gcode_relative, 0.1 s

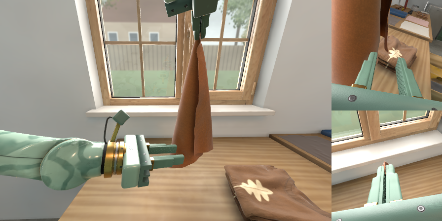R 566 -74 1269, 88 -26 -40, -20 -96 18, 2. L 511 -22 990, 32 -93 -18, -95 -32 0, 31. Base. Head 0 17. Camera 281 0 1175, 95 0 -30, 0 -100 0

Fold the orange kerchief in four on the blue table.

T1 G91 G1 X0.0 Y0.0 Z0.0 A0.0 B0.0 C0.0 S0.0
T2 G91 G1 X1.9 Y-6.9 Z-1.6 A0.2 B0.0 C0.7 S31.1
